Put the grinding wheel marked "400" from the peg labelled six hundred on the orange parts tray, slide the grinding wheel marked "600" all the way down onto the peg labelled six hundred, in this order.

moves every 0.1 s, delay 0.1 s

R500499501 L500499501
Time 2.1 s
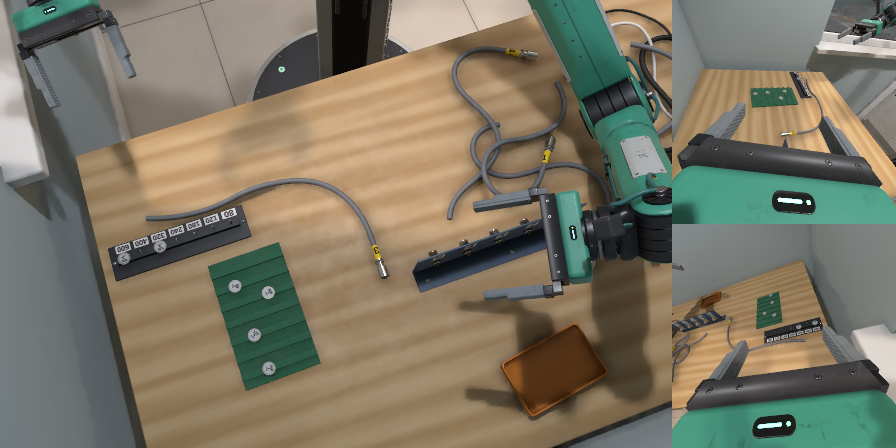C573 R411700362535550421406514468110e345658485 L546697302408538496496501600110e618735373

Le509493502
Le524481506
Le532472508
R501499502 Le532469509
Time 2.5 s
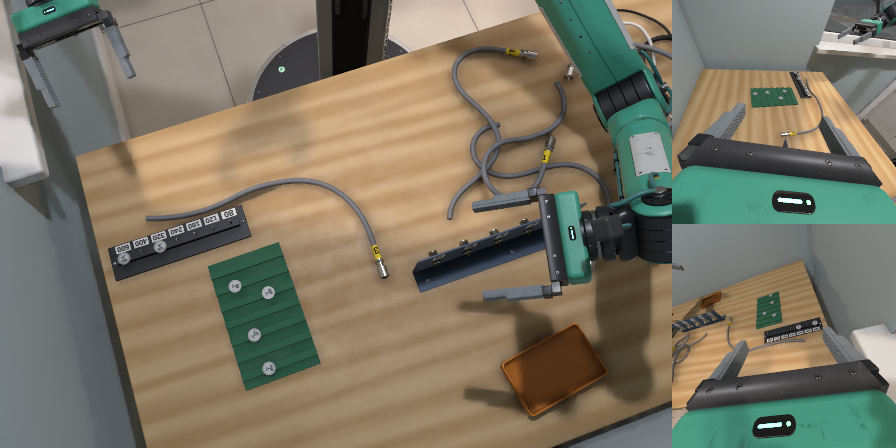C573 R411700362535550421406514468110e345658485 L546697302408538496496500600110e626727375

Le528468508
Le525467507
Le522468506
Le518469504
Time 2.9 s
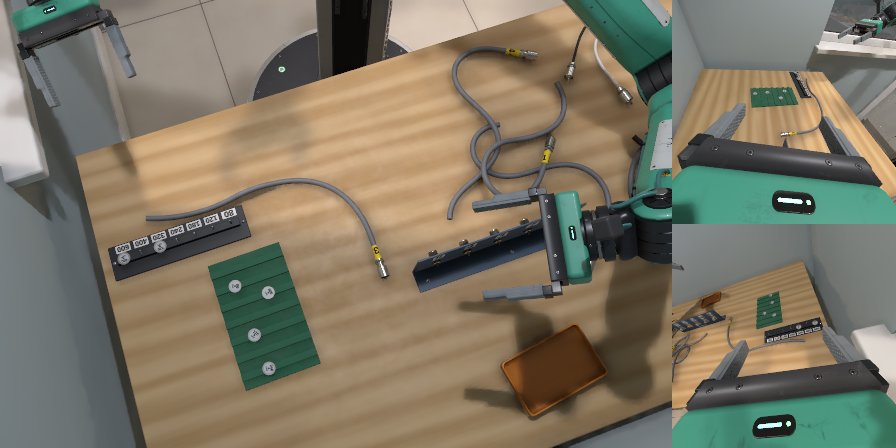C573 R411700362535550421406514468110e345658485 L546697302408538496496500600110e638713378

Le515471504
L501498501499500500500e513471503
Le510473502
Le508476502
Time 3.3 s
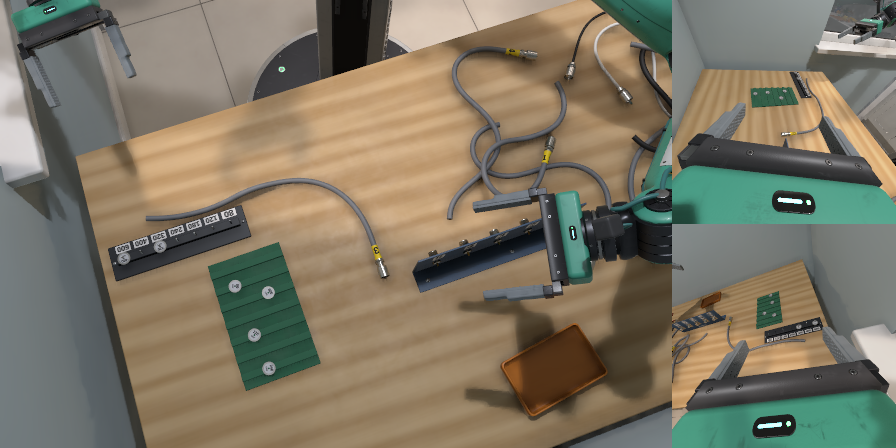C573 R411700362535550421406514468110e345658485 L546697302408538496496501600110e644701380

hold
hold
hold
L499500501500500500460
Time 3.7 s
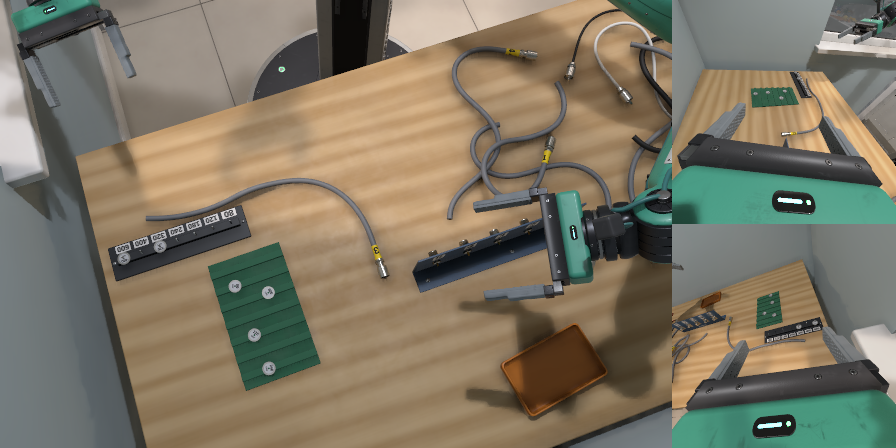C573 R411700362535550421406514468110e345658485 L546697302407538496496501600110e645697381

L492502502500499499460
L483504503500499499460
L471508503501498498460
L461512504501497497477
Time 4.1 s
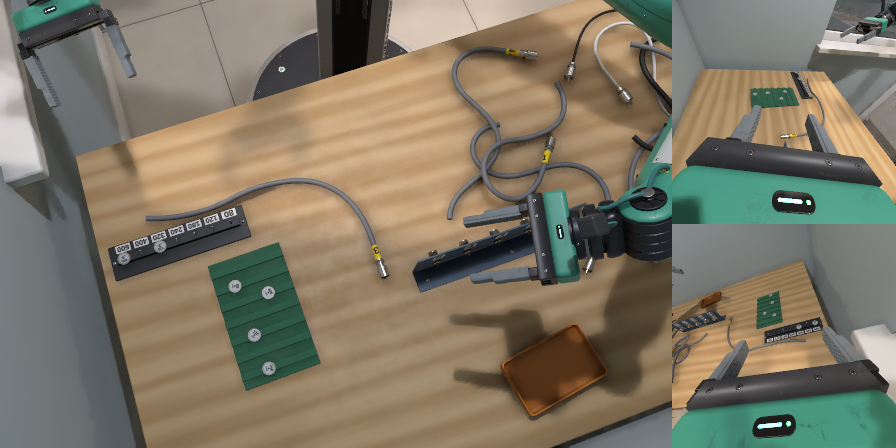C573 R411700362535550421406514468110e345658485 L539700302408539495494500600046e643699378

L454513505501496496500e486503482
L451514506501495496500
L450514506500495496500
L450516506500496496500
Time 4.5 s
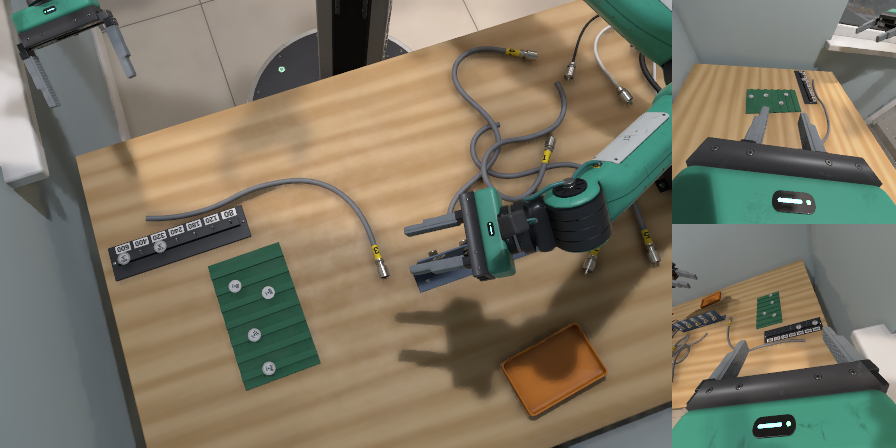C573 R411700362535550421406514468110e345658485 L518706304411545490488499599044e635701369

L451515506501496496500
L451515506501496496500
L451515505501495496500
L451515506501495496500
